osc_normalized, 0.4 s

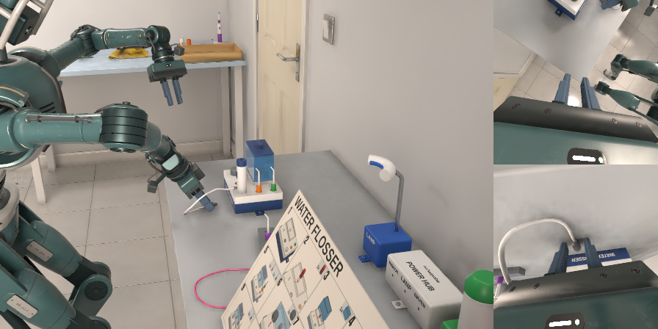R 506 -115 16, 54 9 -84, -15 99 1, 30. L 461 221 208, 16 -42 -89, -93 -36 0, 21. Base. Camera 349 -1408 696, 19 90 -40, 98 -21 -1

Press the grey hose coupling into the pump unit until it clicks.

[-0.004, 0.002, -0.002, 0.000, 0.000, 0.000, 1.00, 0.000, 0.000, 0.000, 0.000, 0.000, 0.000, 0.62, 0.000, 0.000, 0.000]
